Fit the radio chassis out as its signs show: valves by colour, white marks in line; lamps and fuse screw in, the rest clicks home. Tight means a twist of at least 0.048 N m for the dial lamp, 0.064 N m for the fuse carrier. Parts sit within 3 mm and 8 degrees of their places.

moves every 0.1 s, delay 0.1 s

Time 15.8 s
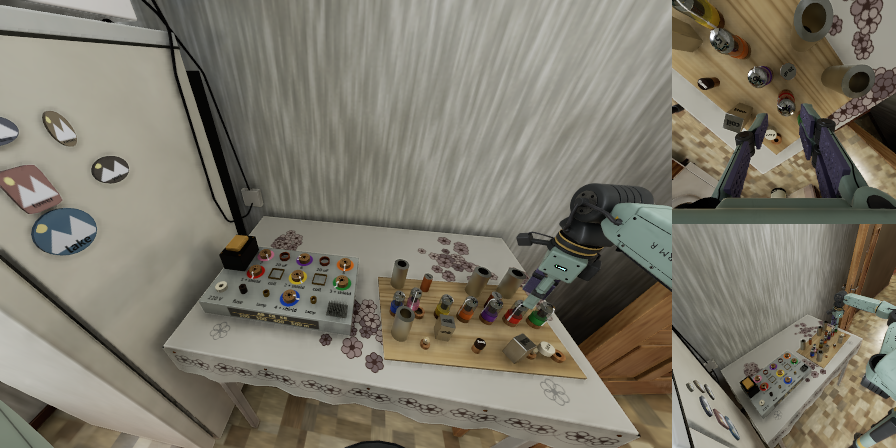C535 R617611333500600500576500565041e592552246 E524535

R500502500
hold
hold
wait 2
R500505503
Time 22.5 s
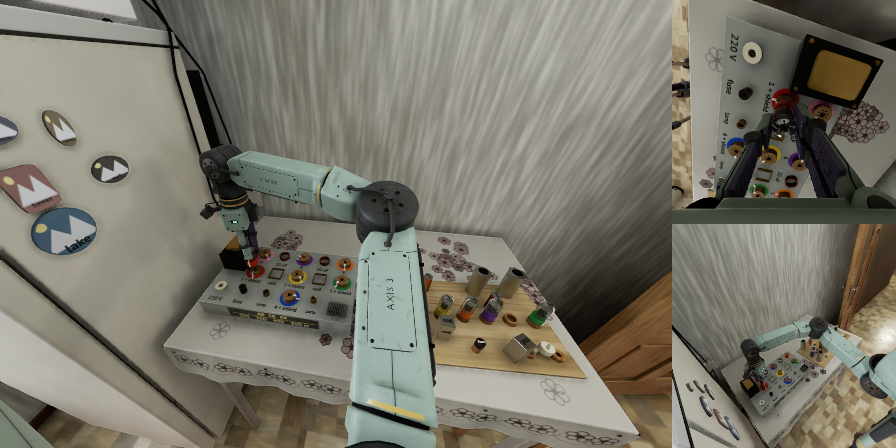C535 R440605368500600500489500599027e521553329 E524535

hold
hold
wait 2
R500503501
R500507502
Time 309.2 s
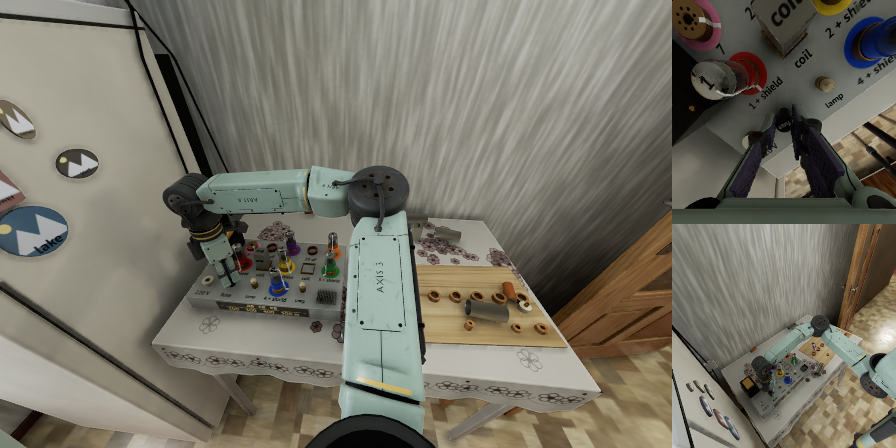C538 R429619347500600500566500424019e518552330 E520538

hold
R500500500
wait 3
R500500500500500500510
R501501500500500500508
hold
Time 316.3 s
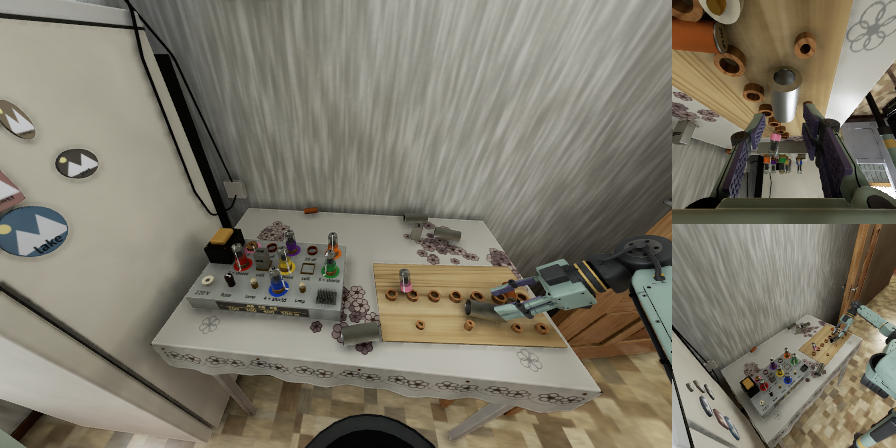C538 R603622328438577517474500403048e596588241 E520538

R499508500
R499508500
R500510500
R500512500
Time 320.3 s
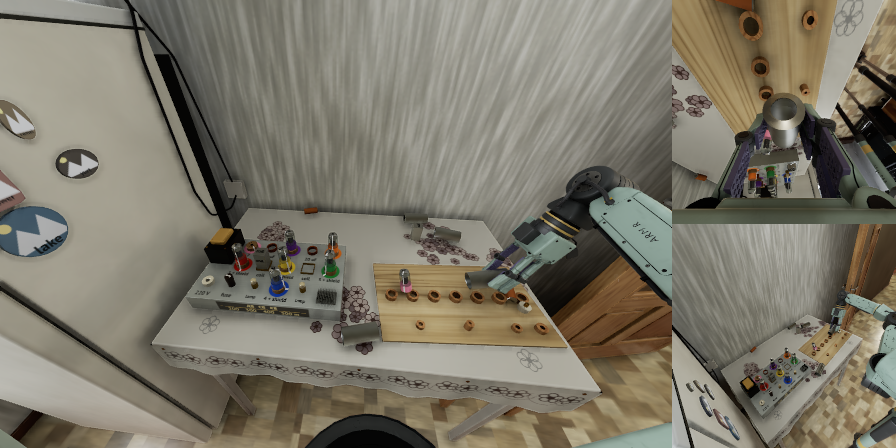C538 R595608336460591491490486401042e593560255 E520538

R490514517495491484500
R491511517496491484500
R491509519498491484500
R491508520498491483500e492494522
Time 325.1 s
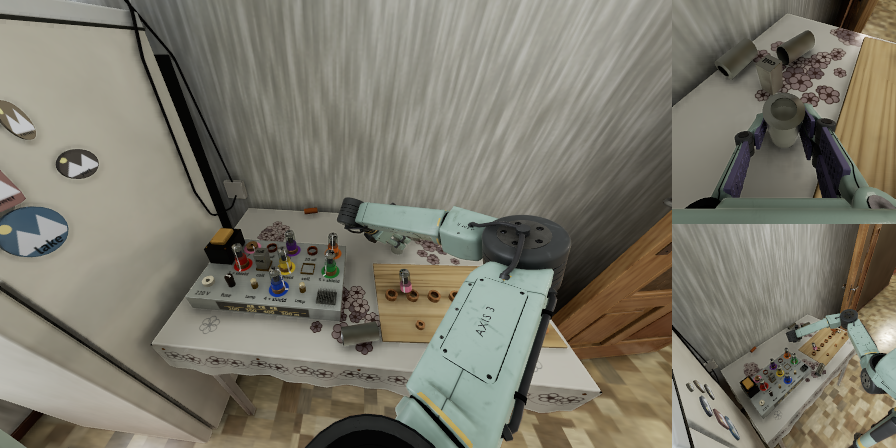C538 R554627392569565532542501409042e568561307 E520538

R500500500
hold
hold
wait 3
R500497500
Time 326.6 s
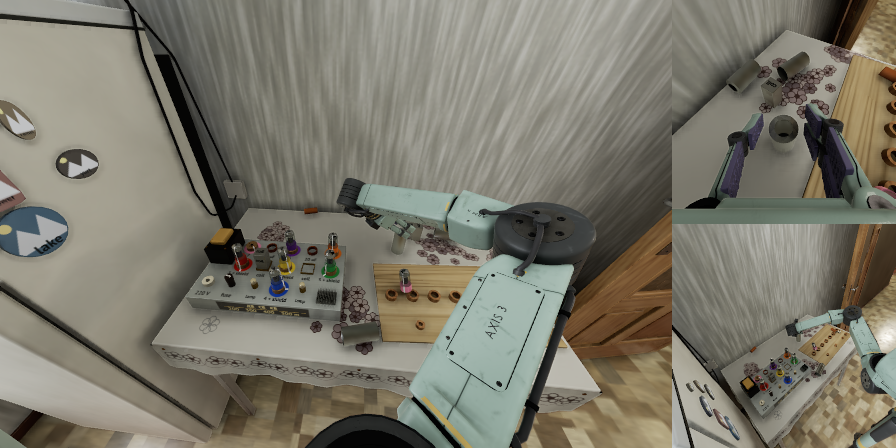C538 R554614392569565532542500409053e568554305 E520538

R504495499500506505500
R506504498499509508500
R507508497499511511500
R507507497499512512500
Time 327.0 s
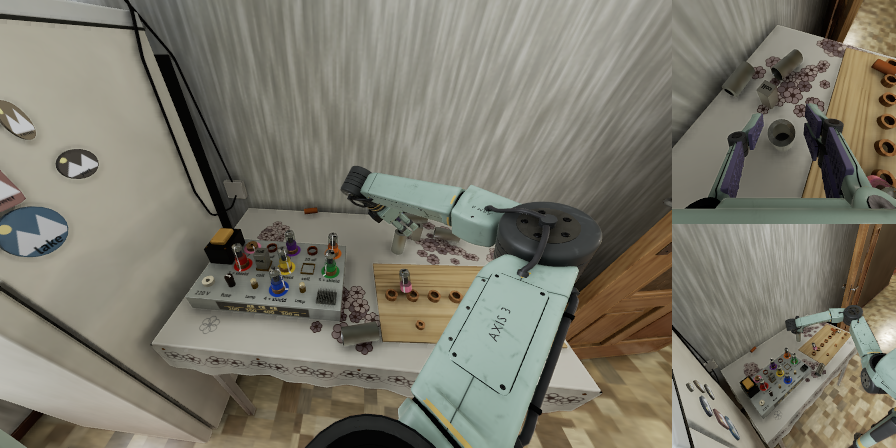C538 R556611392565572525533503406053e568553304 E520538

R506505497499513513500
R504505498500513513500
R503504498500513513500
R501503498500512513500
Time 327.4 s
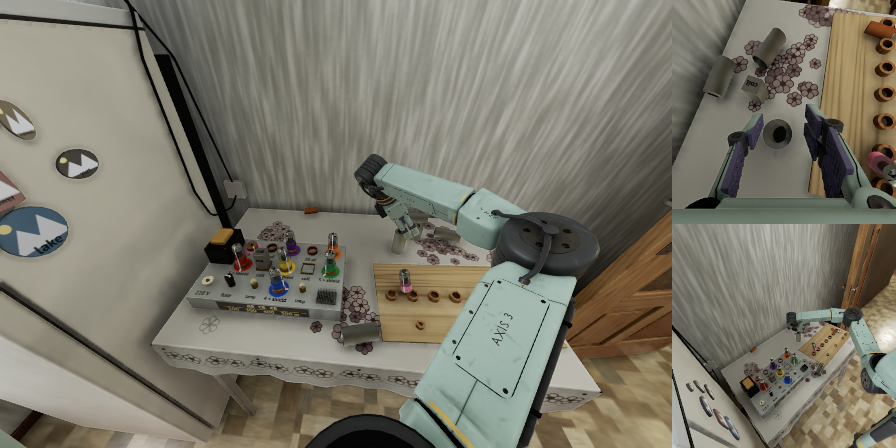C538 R558613390554583513513507401053e570557304 E520538

R501502498500512513500
R500501499500512513500
R499501500500512513500
R498499501501513513500
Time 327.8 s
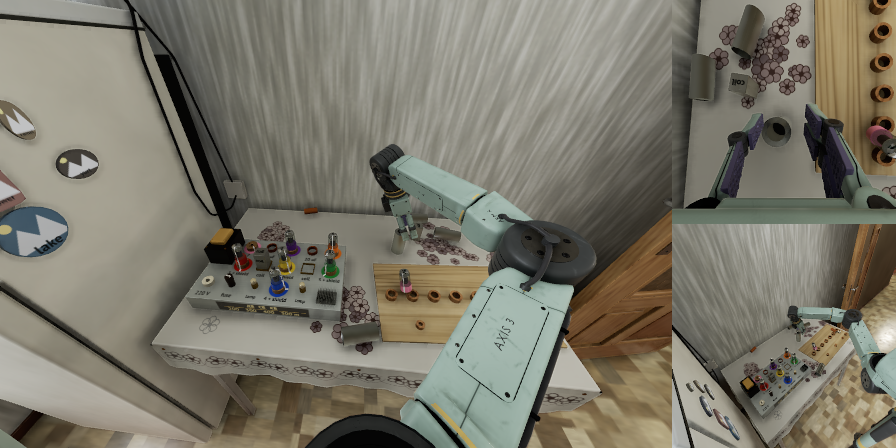C538 R558614390538593504493507401053e571561304 E520538

R497498501501513513500
R497496502501512513500
R497495503501512513500
R497495503501511513500
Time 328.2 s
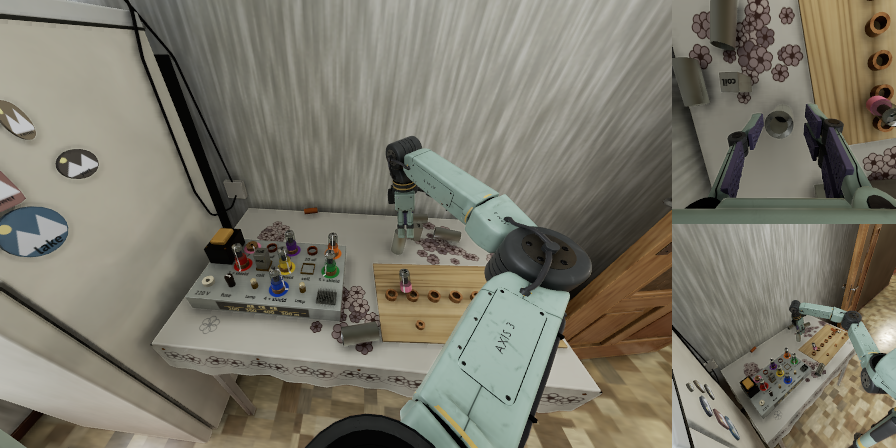C538 R557612390519598500473505404053e572564305 E520538

R497495503501510511500
R498494503501508509500
R498495502500506507500
R498497502500504505500
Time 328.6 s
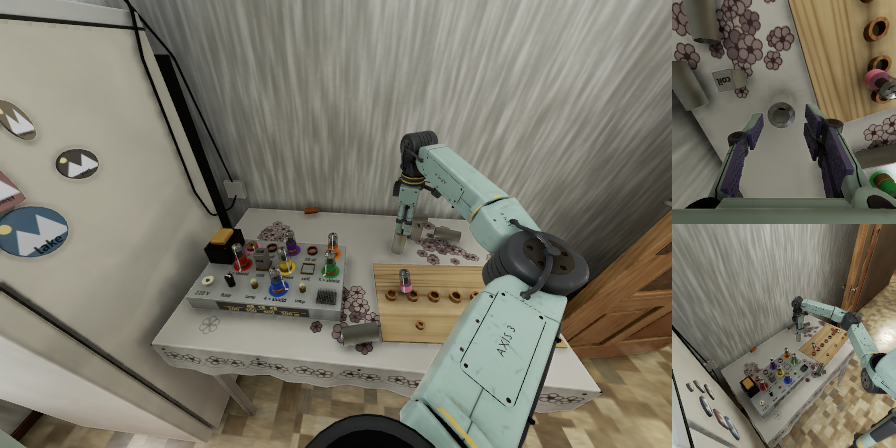C538 R556610392503600500459501409053e572566305 E520538

hold
hold
hold
R500500500
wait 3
R500506501500500500503
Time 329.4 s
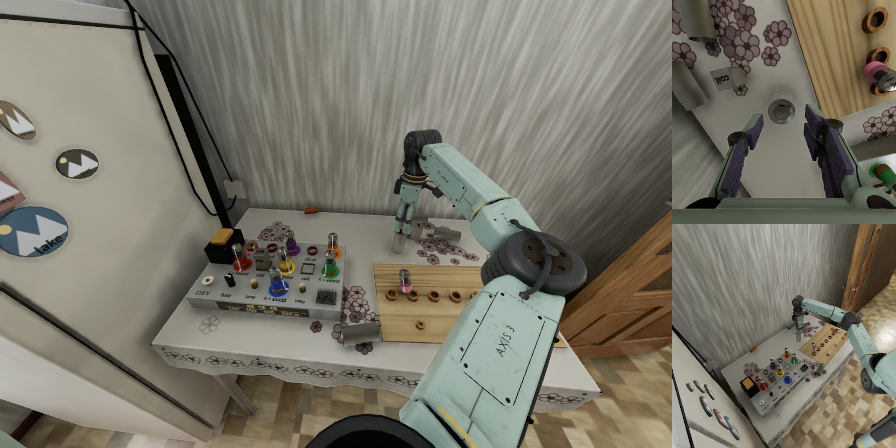C538 R555609392500600500457500410053e572566305 E520538

R500513502
R501517502
R501516502
R500515501
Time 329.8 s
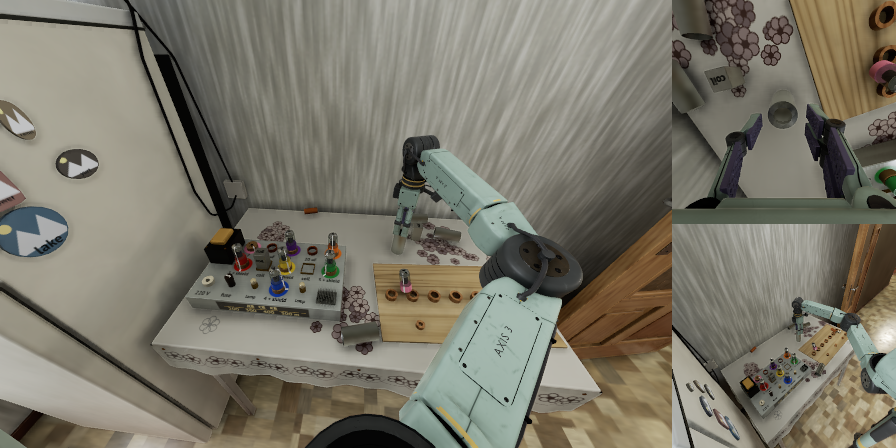C538 R556614393500600500457500410056e572569305 E520538

R500515501
R500512500
R500509500
R500505500
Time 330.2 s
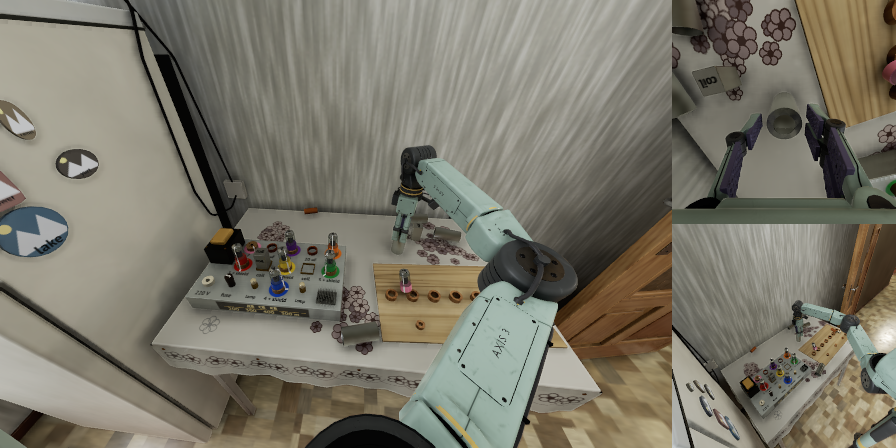C538 R556620393500600500457500410056e572572305 E520538

hold
hold
R500500500500500500475
hold
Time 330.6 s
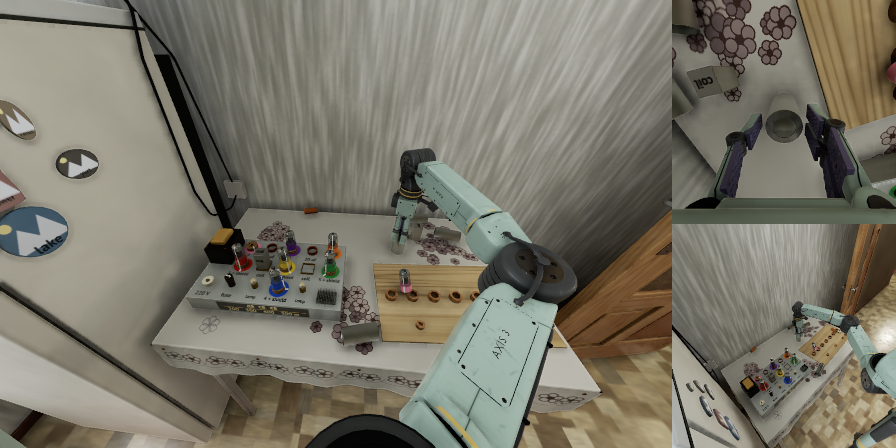C538 R556622393500600500457500410056e573572305 E520538

hold
hold
hold
hold
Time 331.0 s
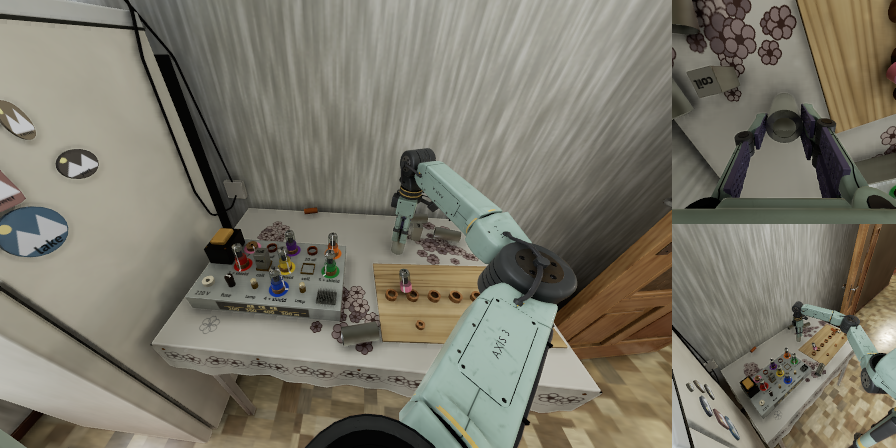C538 R556622393500600500457500410041e573572305 E520538

hold
hold
hold
hold
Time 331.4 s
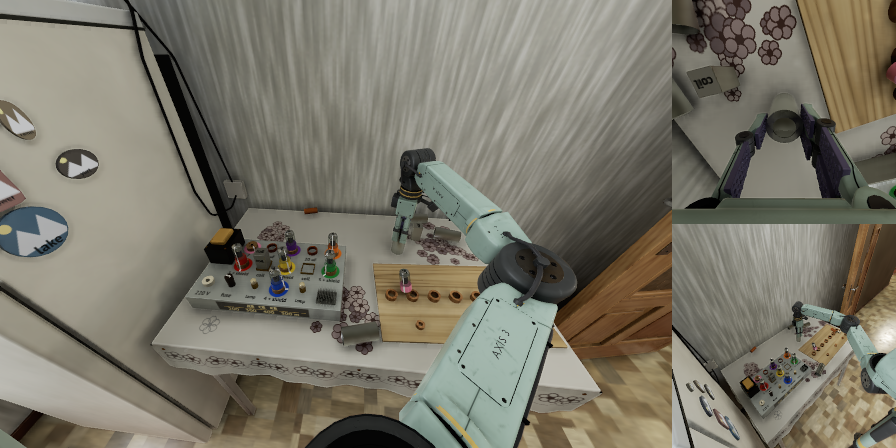C538 R556622393500600500457500410041e573572305 E520538

R500493500
R500486500
R499477499
R496471498
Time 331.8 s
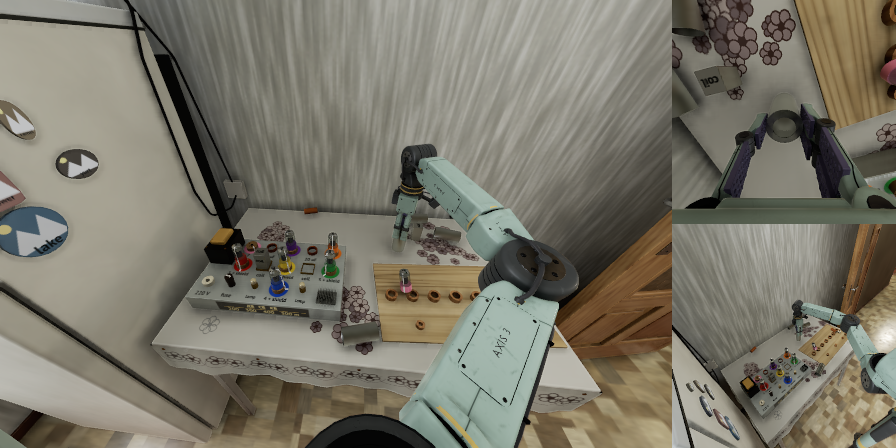C538 R556618393500600500457500410041e572571305 E520538

R489464494500496500500
R481460490500490500500e497476495
R473460485500486500500e497470493
R465464481500484501500e497474493
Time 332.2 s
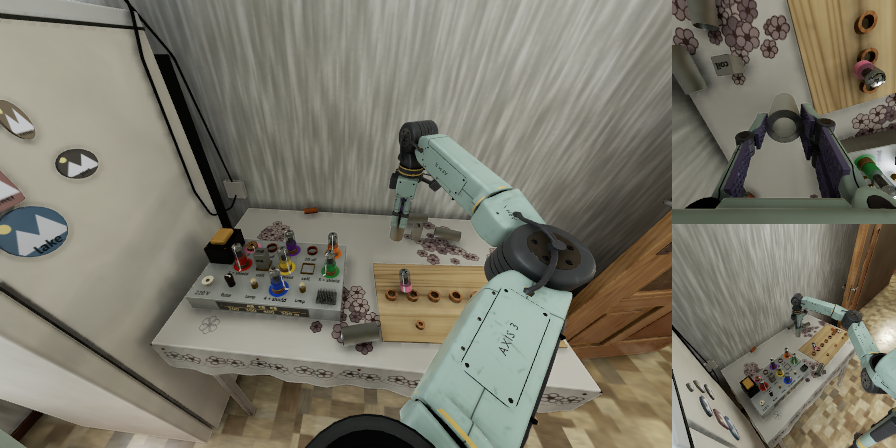C538 R549601390500600501466501406041e571562305 E520538

R461470479499484501500e497482495
R459474477499483500500e496487498
R455477476499483500500
R455481476499484500500
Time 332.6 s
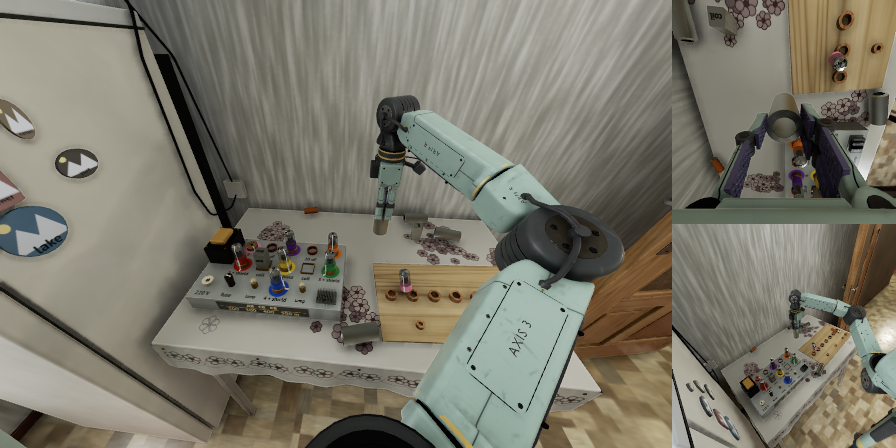C538 R532588380501600501491501400041e570553302 E520538

R454484476500483501500
R453486475500483501500
R452487474499483501500
R451489474499483500500
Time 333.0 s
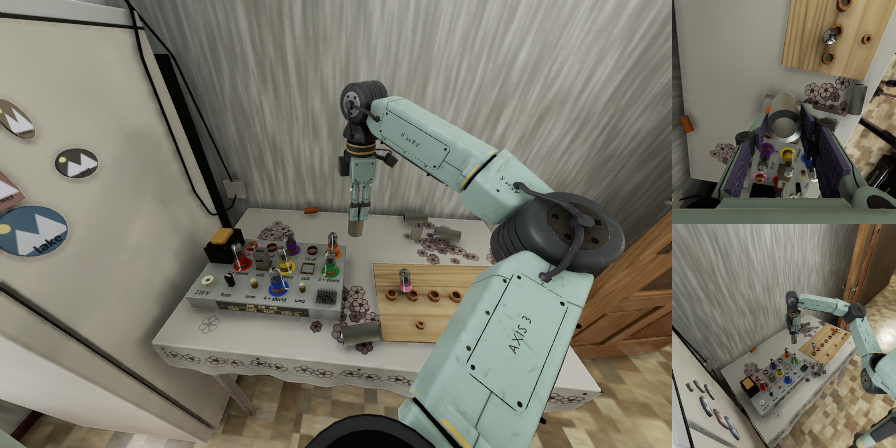C538 R512581370500600501516501401041e567549303 E520538

R452492475499483500500
R451493475500483501500e484498514
R452496475500483501500
R451498474499483501500
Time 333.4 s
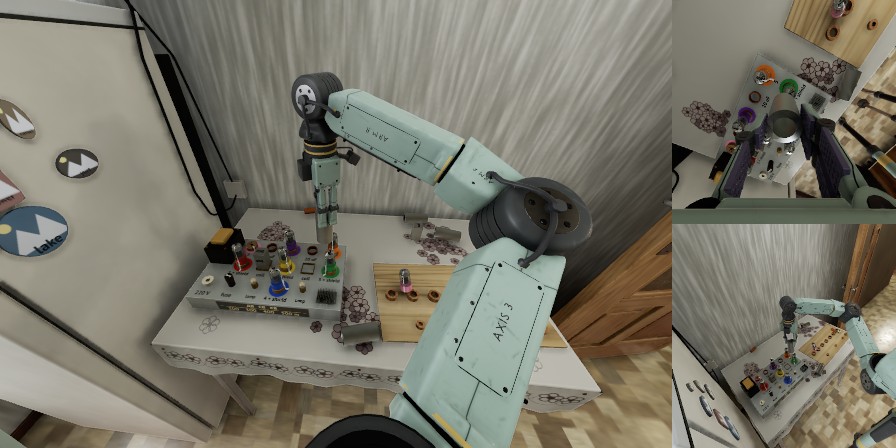C538 R491578359500600501540501408041e561546307 E520538

R451501473499483500500
R453504475500483500500
R459509478500483501500
R468512483500484501500
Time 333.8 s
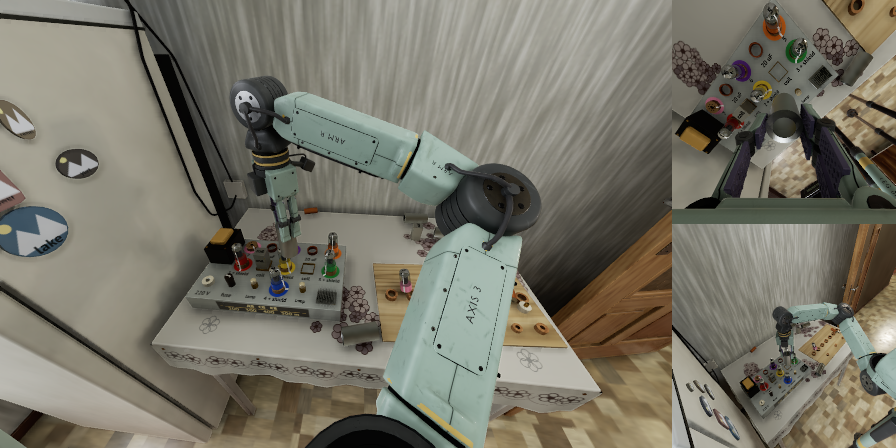C538 R470579348501600501563500422041e551544314 E520538

R480515490500485501500e489512512
R490516495499488500500
R497512499499492500500
R499506500500495500500
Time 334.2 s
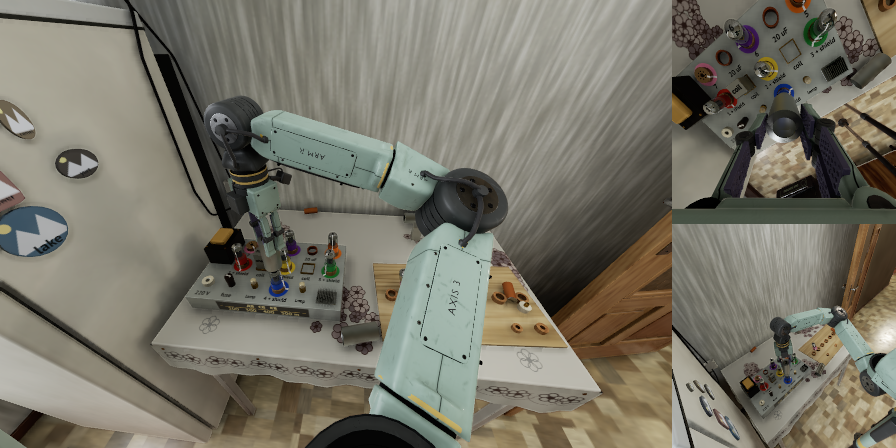C538 R462585344500600500577500437041e545548319 E520538

hold
hold
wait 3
R500505500
R500510500
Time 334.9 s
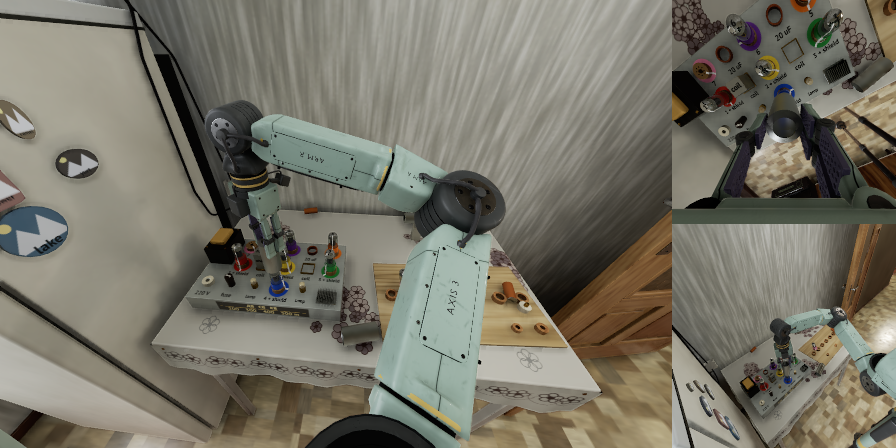C538 R462586344500600500579500439041e545549320 E520538

R500516500
R501521500
R501524500
R500524500
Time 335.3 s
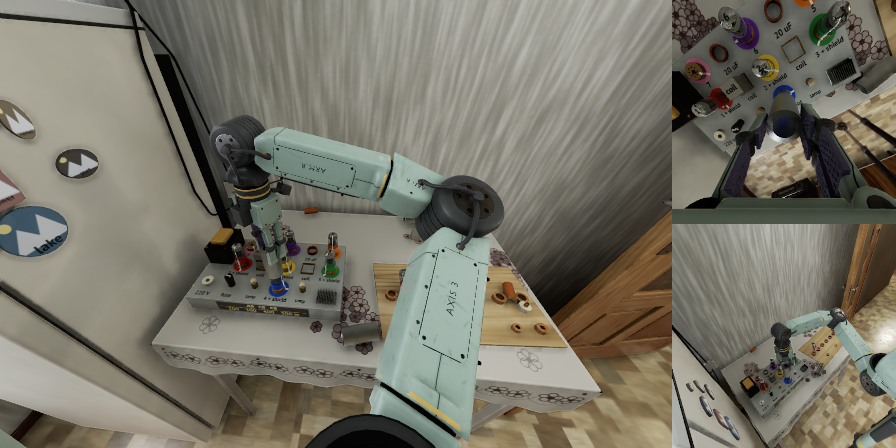C538 R462593344500600500579500439041e547552320 E520538

R500523500
R500520500
R500515500e501511503
R500511500e502509502
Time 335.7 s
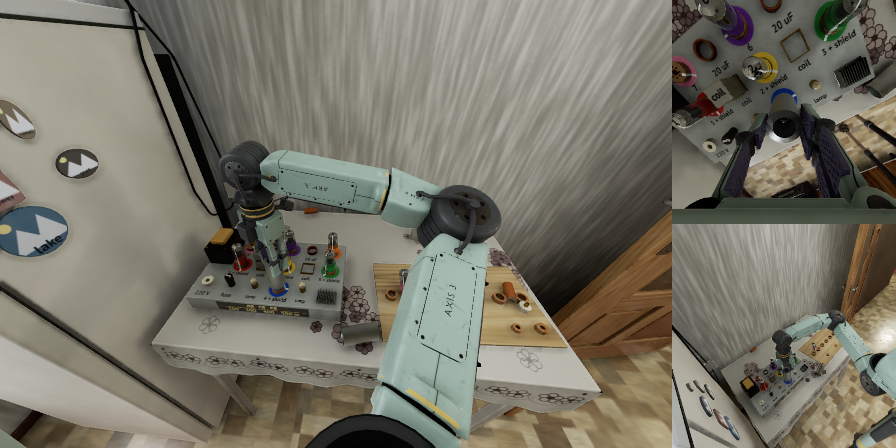C538 R462602344500600500579500439041e548556321 E520538

R500510500
R500510500
R500512500
R500514500
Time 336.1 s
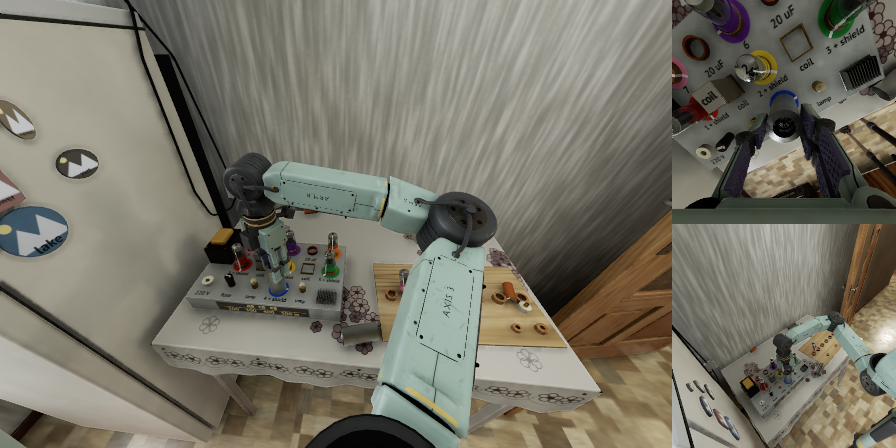C538 R462607344500600500579500439041e548559322 E520538

R500515500
hold
hold
hold
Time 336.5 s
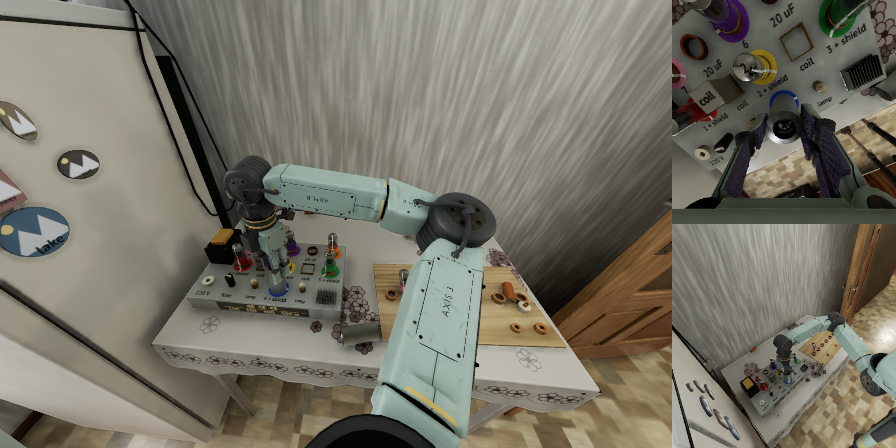C538 R462609344500600500579500439041e548560322 E520538

R500505501
R500501501500500500510
R500500500500500500509
hold
